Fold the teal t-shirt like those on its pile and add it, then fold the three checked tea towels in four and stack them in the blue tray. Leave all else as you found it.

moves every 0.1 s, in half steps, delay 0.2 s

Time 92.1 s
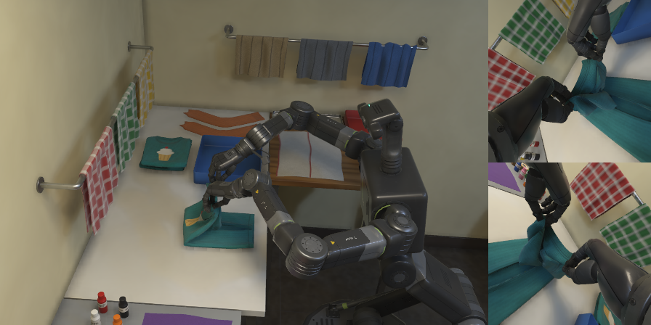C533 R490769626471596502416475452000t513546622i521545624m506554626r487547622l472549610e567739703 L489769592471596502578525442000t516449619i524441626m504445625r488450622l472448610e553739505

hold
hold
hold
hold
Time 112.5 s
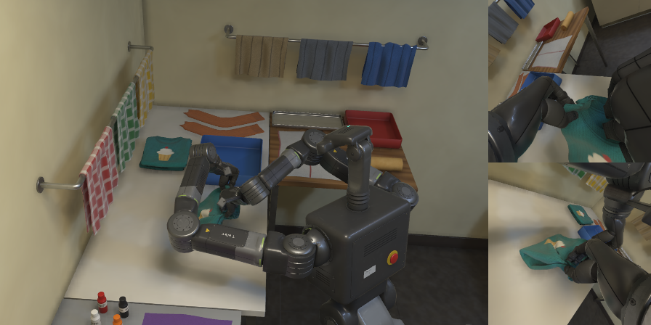C533 R498776591494599511449487585002t517548622i521567626m504565625r487561622l473563610e568724622 L498776625501600501427501431003t515471625i520453624m504452626r487453622l472451609e468748537

R478430496502484502500e508472489 L462430495505498495500
R483436495504480503500e512470492 L463436493505496495500
R489444494502476502500e517466497 L465444489507494495500
R499458494502472502500e524468511 L470458486507488495500
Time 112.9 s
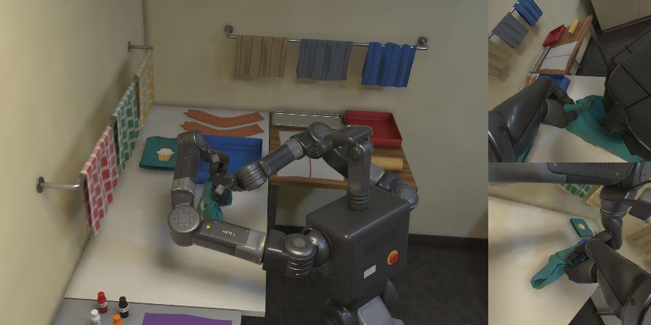C533 R491761591491599513439484578002t517549622i521567626m504565625r487561622l473563610e570716619 L489761624504600504427506432003t515471625i520453624m504452626r487453622l472451609e469742537

R509470494500470502500e527474519 L479470484507480495500
R516480493500468502500e530476524 L485478481507476493500
R520482493500468502500e530480526 L486482479507476495500
R522482492500468500500e532480526 L488484477509476496500
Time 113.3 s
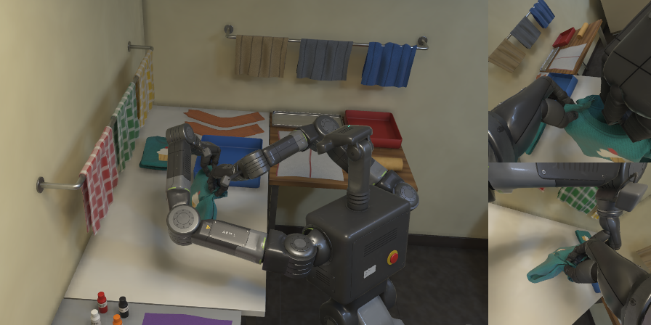C533 R490753589488598512428482567002t517549622i521567626m504565624r487561622l473563610e575710620 L483753622507599508431511428003t515470625i520453624m504452626r487453622l472451609e468740533

R524486492500470500500e532480524 L490488478509476496500
R523488494500470500500e529490528 L490490476507476493500
R523492494498468500500e526502533 L490492476507476493500
R521494496498468500500e522510535 L492494478507476495500
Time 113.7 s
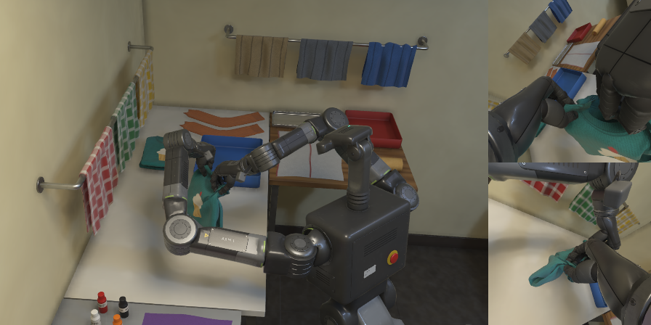C533 R493749588485598509414482548002t518549622i520567626m504565624r487561622l473563610e582705625 L479749617509598516447518417003t515470625i520453624m504452626r487453622l472451609e466741523

R518496499498468500500e525502529 L492496478509476498500
R516496499500470500500e526496523 L494496477509476498500
R516496501500470500500e524502525 L494498477508474500500
R516496501500468500500 L494498477506474499500
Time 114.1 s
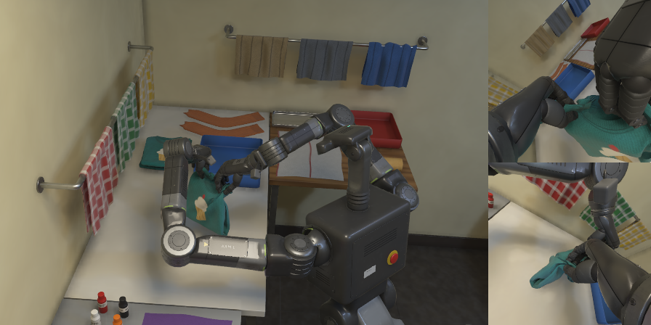C533 R497748587483598505406483528001t519549622i520567626m504564624r487561622l473563610e587705632 L477748613509597523462524411003t515470625i520453624m504452626r487453622l472451609e466742513

R516498503498468500500 L494498478506474499500
R515500505498468502500m501495499 L494498478506472499500
R516498503500470502500 L496498477508474500500
R516498503500470500500 L497496475508474500500
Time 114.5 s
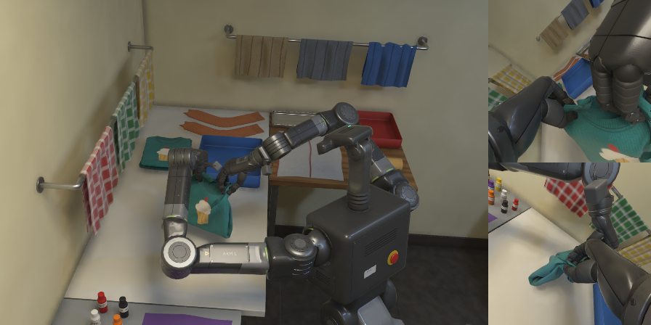C533 R500748587483599501402483507001t519549622i520567626m504564624r487561622l473563610e592708638 L475748609506596529479529407003t514470625i520453624m504452626r487453622l472451609e467743504

R513496505500470500500 L498498477506474499500
R511496506500472500500 L498498479506476499500
R511498506500476500500 L499498484504480499500
R511498506498480500500 L499498486504484501500
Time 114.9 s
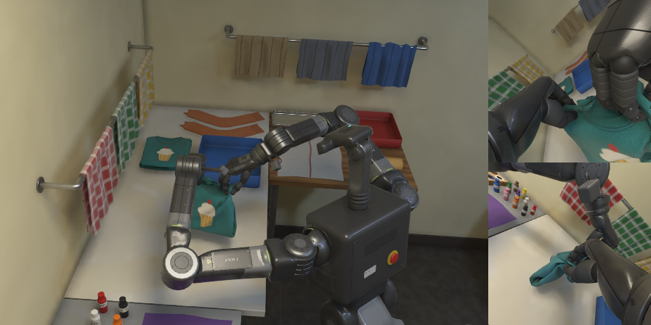C533 R502748588483598498403482486001t520549622i520567626m504564624r487561622l473563610e594713644 L474748604500594534497534406003t514470625i520453624m504452626r487453622l472451609e469744495

R509498504498484500500 L502496488504486501500
R507498503500490500500 L503498493
hold
hold
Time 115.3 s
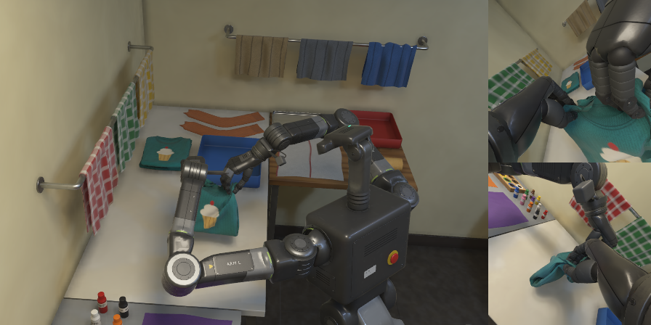C533 R503748589483598495406482472001t520549622i520567626m504563624r487561622l473563610e595718647 L473748601496593537509537408003t514470625i520453624m504452626r487453622l472451609e470745490

R502498498
Re503490496
hold
L502496498
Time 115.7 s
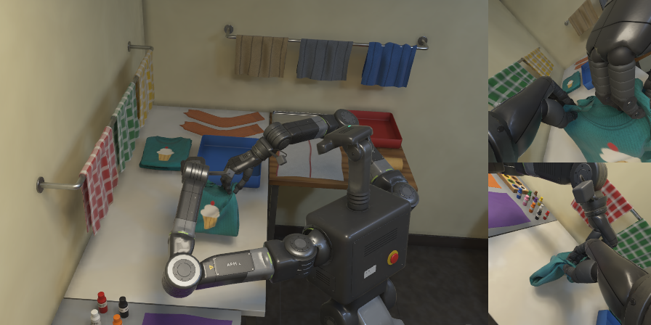C533 R503748589483598495406483471001t520549622i520567626m504563624r487561622l473563610e595719648 L473748601496593537510538408003t513470625i520453624m504452626r487453622l472451609e470745490

hold
hold
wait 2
B504498502
B511495506
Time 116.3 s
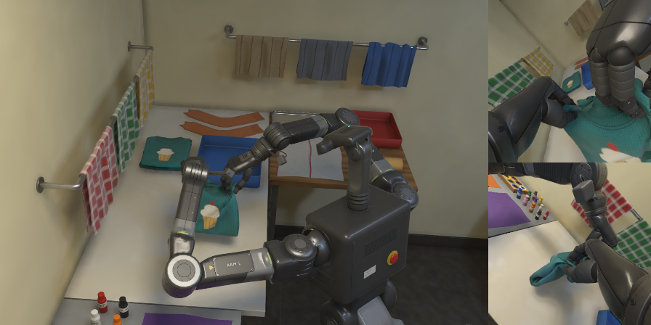C533 R503748589483598495406482471001t520549622i520567626m504563624r487561622l473563610e596717647 L473748601496593537510538408003t513470625i520453624m504452626r487453622l472451609e470745490

B521491511
B532486516
B541482521
B549479526
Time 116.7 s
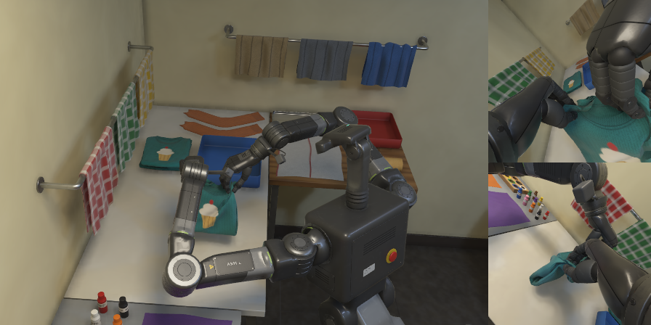C533 R502748591483598495406482469001t520549622i520567626m504563624r487561622l473563610e593717652 L471748602495593538511538408003t513470625i520453624m504452626r487453622l472451609e470745492

B555477529
B560475531
B564473533
B566472534
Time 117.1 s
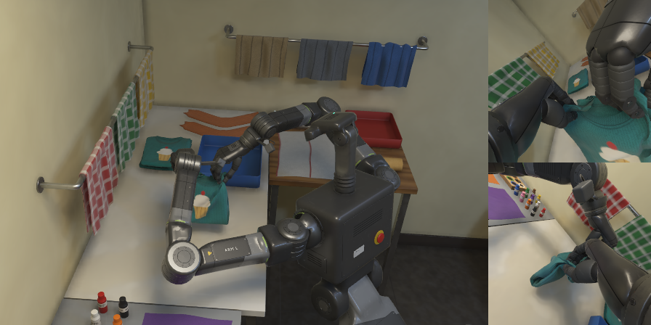C533 R495748603484598494408482464001t520549622i520567626m504563624r487561622l473563610e580717671 L463748613493593537516537409003t513470625i520453624m504452626r487453622l472451609e468745504

B565473534
B564473533
B560475531
B556476529
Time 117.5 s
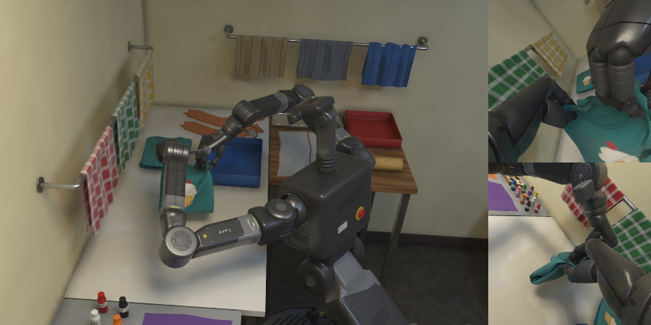C533 R479748623485598492413482454001t520549622i520567626m504563624r487561622l473563610e560717696 L447748629489593536526537411003t513470625i520453624m504452626r487453622l472451609e464745519

B550479526
B543482523
B535485518
B524489512
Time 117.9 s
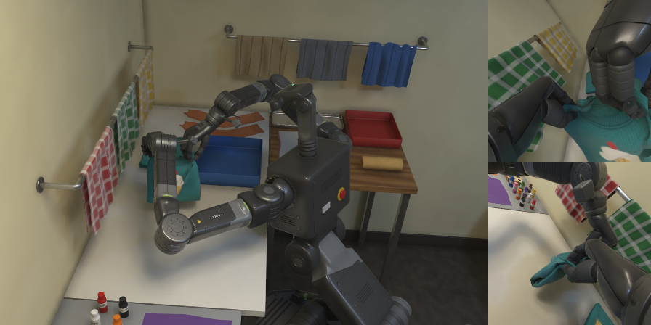C533 R467748635485598491416483448001t521549622i520567626m504563624r487561622l473563610e540717716 L435749639487593535533537413003t513470625i520453624m504452626r487453622l472451609e460745531

B514493507
hold
hold
hold
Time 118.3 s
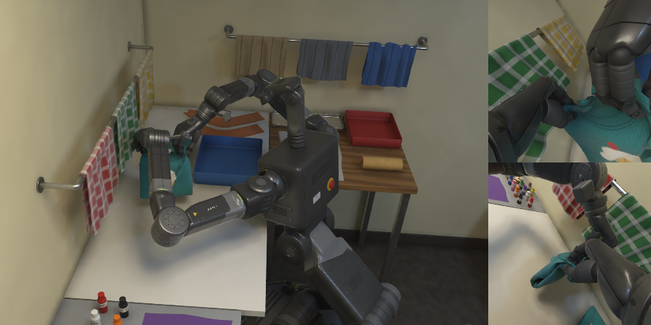C533 R459748643486598490419483444001t521550622i520567626m504563624r487561622l473563610e530717725 L427749645485593534537537415003t513470625i520453624m504452626r487453622l472451609e458745537

hold
hold
hold
hold
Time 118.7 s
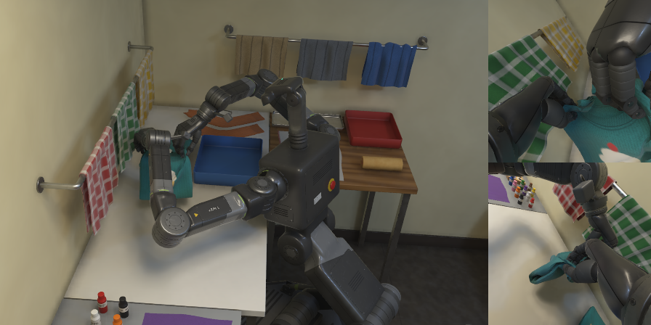C533 R460748642486598490419483444001t521550622i520567626m504563624r487561622l473563610e530717726 L427748644485593535537538415003t513470625i520453624m504452626r487453622l472451609e458745538

hold
hold
hold
hold
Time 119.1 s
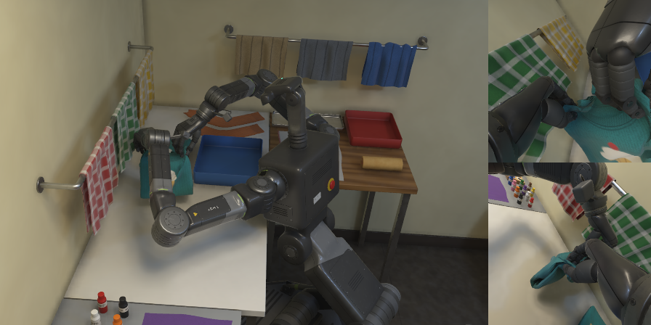C533 R459748643486598490419483444001t521550622i520567626m504563624r487561622l473563610e530717726 L427748645485593534537537415003t513470625i520453624m504452626r487453622l472451609e458745538

hold
hold
hold
R504498501
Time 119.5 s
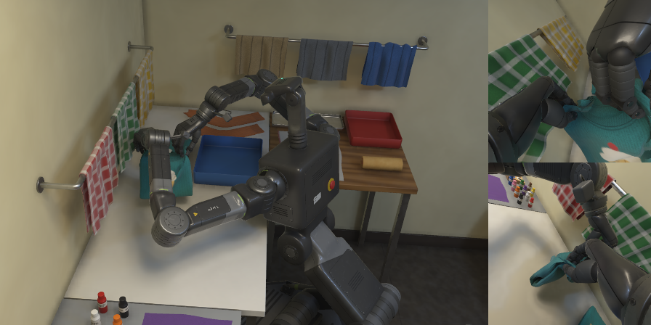C533 R459748643486598490419483444001t521550622i520567626m504563624r487561622l473563610e530717726 L427748645485593534537537415003t513470625i520453624m504452626r487453622l472451609e458745538

R500504502 L502504502501498506500
R497512506 L499514504503496515500
R494522509500498500500 L497524507506494522500
R495526515 L498528512507494526500
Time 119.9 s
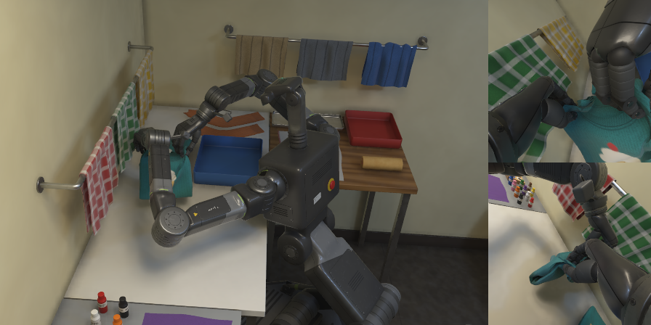C533 R459749643486598490419482444001t521550622i520567626m504563624r487561622l473563610e530718726 L427749645484592535537538415003t513470625i520453624m504452626r487453622l472451609e458745538

R498534524 L500534522506496523500
R500540535 L500540533503498517500
R502544543 L502544543502498511500
R503542549 L503542547502498509500
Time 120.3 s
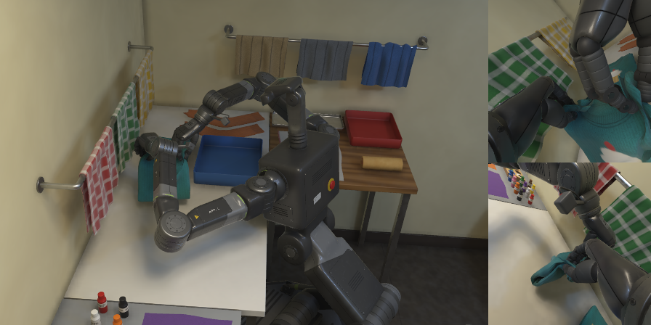C533 R458754645486598490420483443001t521550622i520567626m504563624r487561622l473563610e530722728 L425754647468587537534547418003t513470625i520453624m504451626r487453622l472451609e459747536

R503538549 L505540552
R505538552e521528530 L505536552501500506500
R505536552e523522529 L503536551501500506500
R503536551 L503536551503498507500
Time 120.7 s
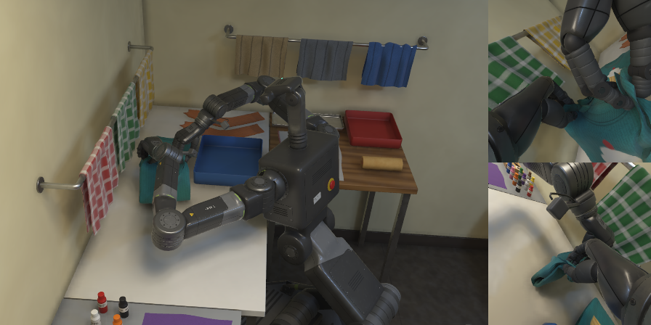C533 R457763655486598490420482443001t521550622i520567626m504563624r487561622l473563610e533728735 L425763656463585538531550419003t513470625i520453624m504451626r487453622l472451609e455750541

R499538549 L499538551
R493538550500498498500 L493538550502500502500
R487538548 L483538546e482516539
R481538545503500496500 L479538545
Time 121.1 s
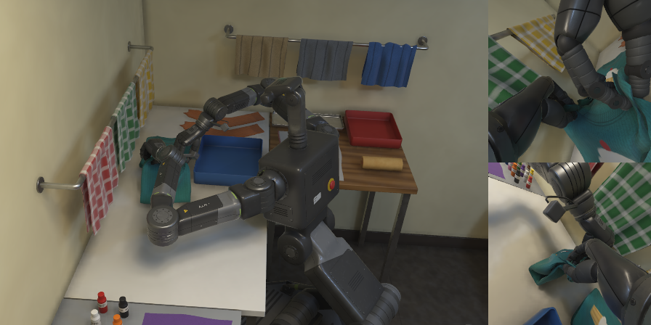C533 R457771665486598490420482443001t521550622i520567626m504563624r487561622l473563610e538734740 L425771667460583539530552420003t513470625i520453624m504451626r487453622l472451609e450754550

R477534547 L475534546502500500500
R475530546503500496500 L475532548
R474526550 L474524550
R476520550 L476518550502500500500
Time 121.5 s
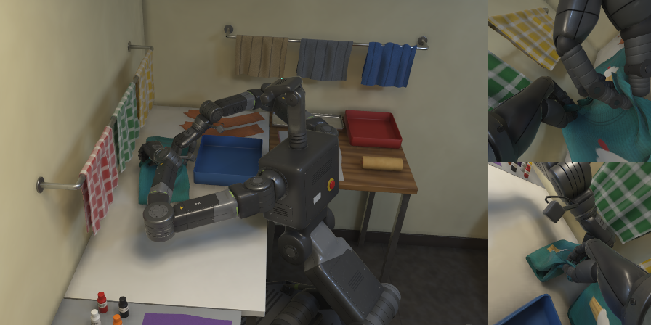C533 R453779674488599491419485443001t521550622i520567626m504563624r487561622l473563610e539740743 L421779676460583539530552420003t513470625i520453624m504451626r487453622l472451609e447758559

R481512549502500498500 L479512547
R484506544e500506500 L482508543
R487502536 L487504538
R490502531 L490502531500502500500
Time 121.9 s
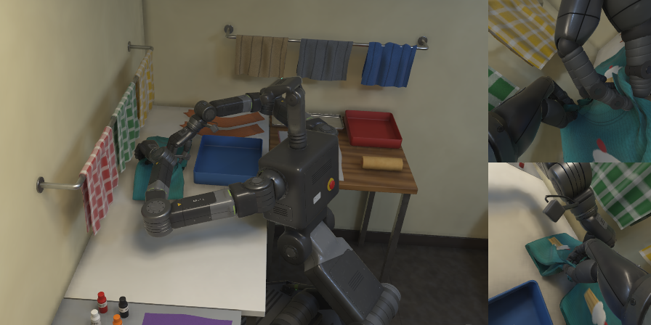C533 R448784684489599492419486443001t521550622i520567626m504563624r487561622l473563610e539745743 L415784686461583540530553421003t513470625i520453624m504451626r487453622l472451609e444762568

R497500518500500498500 L495498517
L499496506502500500500
hold
hold
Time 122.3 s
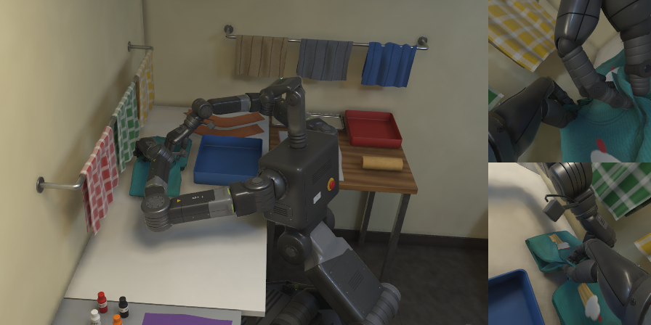C533 R445785691490599492419487443001t521550622i520567626m504563624r487561622l473563610e539746743 L413785692462583540530552420003t513470625i520453624m504451626r487453622l472451609e443762574

hold
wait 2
R502496511 L502498511
R502496523 L500496522
R504496535 L502496535
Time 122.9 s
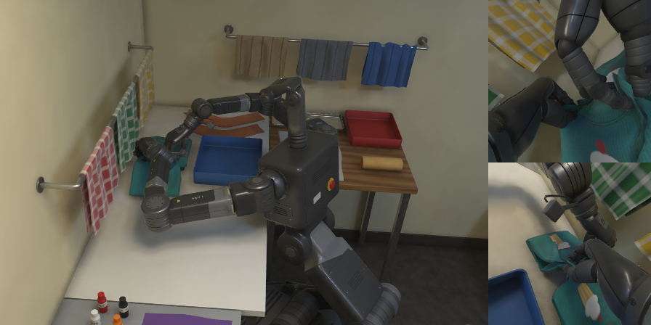C533 R445785690490599493419488443001t521550622i520567626m504563624r487561622l473563610e538745743 L413785692461583541530553421003t513470625i520453624m504451626r487453622l472451609e443763574

R504496542 L500496541502500500500
R504496545502500498500 L502496545e498500544
R503496547 L501496547504502501500e497498546
R503496549 L503494549
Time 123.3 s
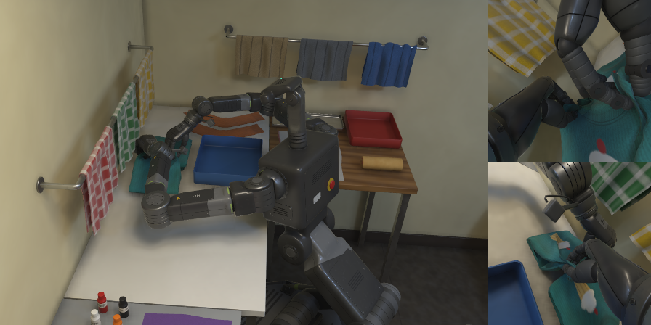C533 R445785696491599493419488443001t521550622i520567626m504563624r487561622l473563610e540747744 L413785698462583541530553421003t513470625i520453624m504451626r487453622l472451609e443763580

R505498550500498498500 L503496549
R505496550 L505494550502500498500
R507498550502500498500 L505496550
R507498550e507496505 L505498550502500498500
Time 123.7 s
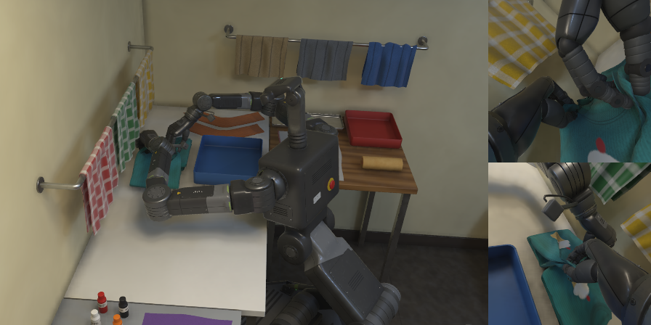C533 R445784705491599493419489443001t521550622i520567626m504563624r487561622l473563610e542748746 L413785707462582543530554422003t513470625i520453624m504451626r487453622l472451609e442763589

R505498548502500498500 L505498550502502498500
R505496548 L505498550
R505498550500500498500 L505498550500500498500
R507498550500500498500 L505498548502500498500
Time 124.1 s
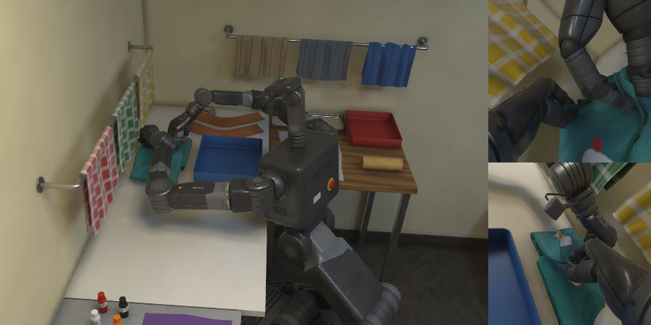C533 R446784716492600495419491442001t521550622i520567626m504563624r487561622l473563610e544747747 L413785718464582544530555422003t513470625i520453624m504451626r487453622l472451609e443763599

R507500548 L503498547502502498500
R505500548502500498500 L503500547503502496500
R505502548503500496500 L503500547501500496500e516488554
R506506546503500496500 L506506546501500494500
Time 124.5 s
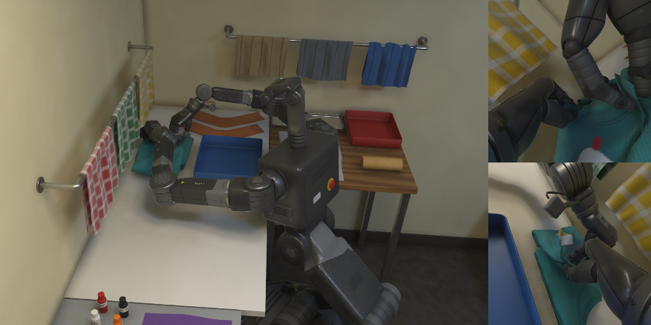C533 R447785727493600495419492442001t521550622i520567626m504563624r487561622l473563610e544749747 L414785728466583545531555422003t513470625i520453624m504451626r487453622l472451609e445763609

R506510542503500496500 L504510543501502494500
R506516536 L503516537501502494500
R504514531502500498500 L502514531501502496500
R503514525502500498500 L503512525
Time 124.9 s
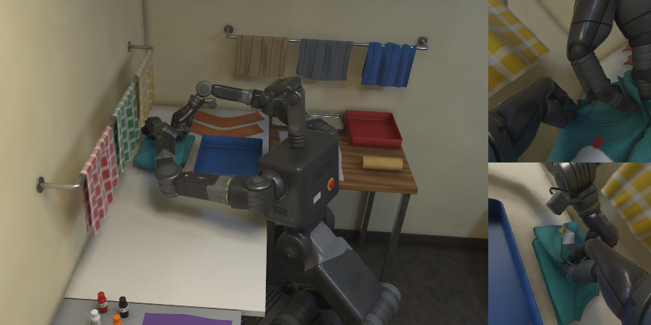C533 R447786736496600496419494442001t521550622i520567626m504563624r487561622l473563610e544749747 L415787738470584545533554422003t513470625i520453624m504451626r487453622l472451609e449762619

R505510519 L503508519500500498500
R502506511502498498500 L502504511500500498500
hold
hold
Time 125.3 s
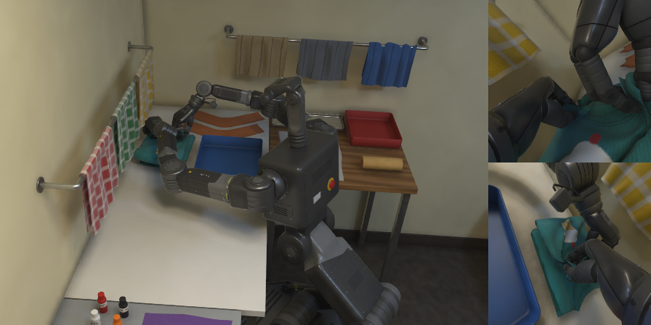C533 R448790742496600497418495442001t521549622i520567626m504563624r487561622l473563610e543751747 L415789744472585545533553422003t513470625i520453624m504451626r487453622l472451609e452762625

hold
R504502499 L500502498
R504508499 L502508498
R504514499 L502512498
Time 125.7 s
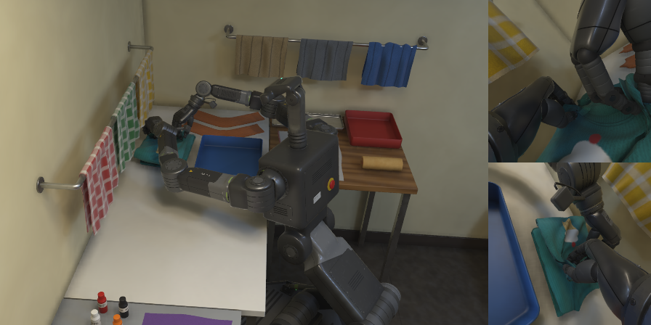C533 R448790743497600498419496442001t521549622i520567626m504563624r487561622l473563610e543751746 L415790744473585545534553422003t513470625i520453624m504451626r487453622l472451609e452762626

R502516498 L504514499498500500500
R502518500 L504516501
R502520500 L504518501498500498500
R502520500e498504498 L504522501
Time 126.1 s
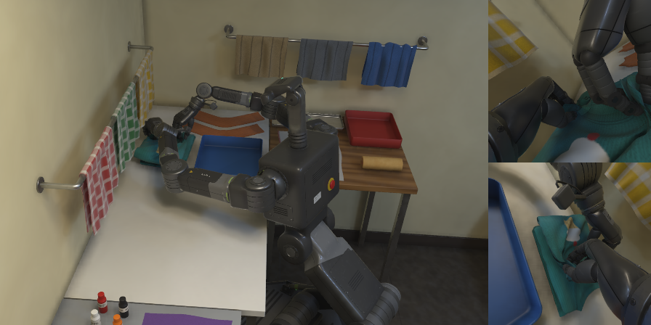C533 R448792743496600498419496442001t521549622i520567626m504563624r487561622l473563610e543752746 L416791744473585545534552422002t513469625i520453625m504451627r487453622l472451609e452762626

R502520500500500498500 L504524503
R502520502
hold
hold
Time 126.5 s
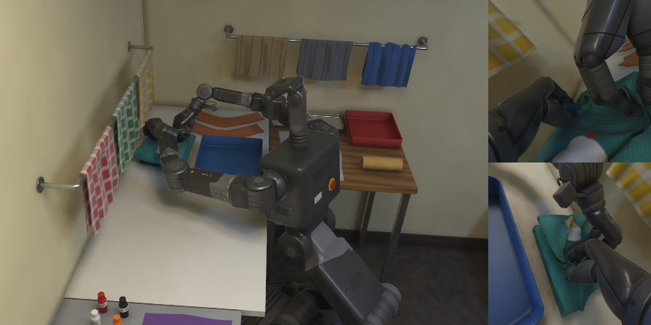C533 R448793743496600498419495442000t521549622i520567625m504562624r487561622l473563610e543752746 L416792744473585545534552422002t512468624i520452625m503450627r487453622l472451609e453763627

R502510500 L502512500
R503504496 L500504498
R501502492 L501502494
R502504488 L502504488
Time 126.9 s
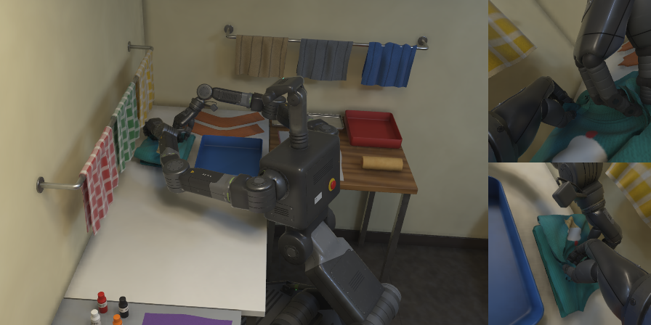C533 R448793743496600497419495442000t521549622i520567625m504562624r487561622l473563610e543752746 L416792744473585545534552422002t512467624i520452625m503450627r487453622l472451609e453763627

R502504480500498498500 L502504480
R503504474 L499504473500498498500
R502504468500496498500 L498504467
R500504469 L498504467500498498500
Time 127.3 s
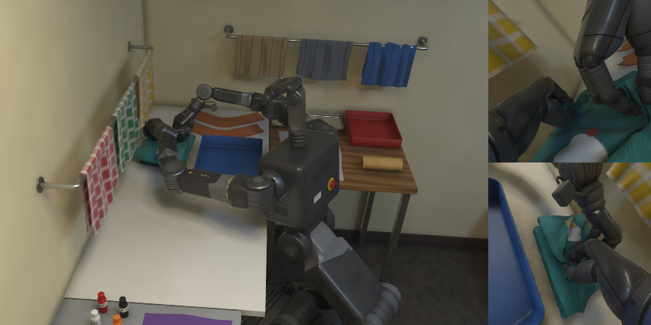C533 R448793742496600497419495442000t521549622i520567625m504562624r487561622l473563610e544752747 L416791743473585545534552421002t513468624i520452625m503450627r487453622l472451609e452763625

R500506469 L498504467
R499506471500496498500 L498504469500498500500e489500473
R501504472 L497506471500498500500e490500476
R501504474 L499504475e493502480
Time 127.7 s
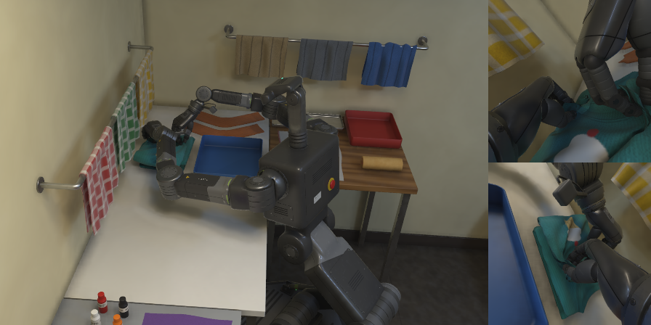C533 R448793736496600498419496441000t521549622i520567625m504562624r487561622l473563610e544752747 L416791737474585545535552422002t513468624i520452625m503450627r487453622l472451609e449764619

R500506478 L498506477498498498500
R501506482500498498500 L497506481
L498504487
R501504492
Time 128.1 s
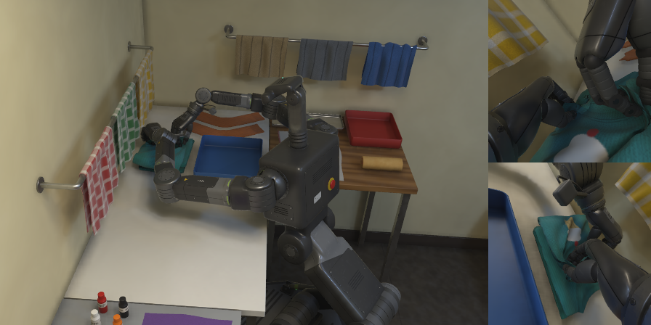C533 R447793732497600498420496440000t521549622i520567625m504562624r487561622l473563610e543752747 L415791733473585545537552423002t513468624i520452625m503450627r487453622l472451609e448764614

hold
hold
R507494493500500500500 L505496495499498506500
R513482494498500502500 L511486496500498510500
R517466497498502502500 L518474499499498516500
